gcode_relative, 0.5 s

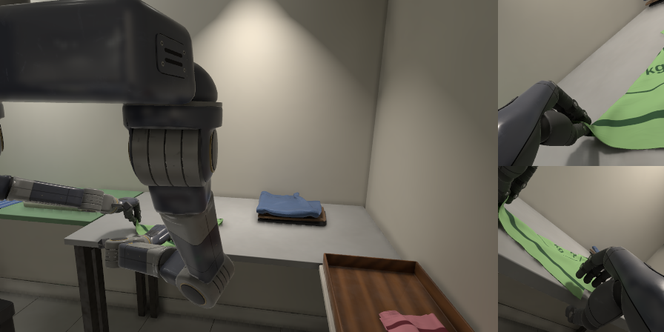R 511 81 790, 61 -7 -79, 79 -4 61, 44, tips 15 17 124, 21 76 126, 4 76 125, -13 76 122, -28 79 109. L 611 268 821, 41 0 -91, -91 1 -41, 0, tips 13 -43 125, 21 -52 126, 5 -50 126, -13 -47 121, -28 -49 109. Base. Camera -263 -401 1259, 95 24 -21, 25 -97 2

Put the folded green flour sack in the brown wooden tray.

T1 G91 G1 X0.3 Y-0.2 Z-9.6 A0.0 B0.0 C0.0 S43.9
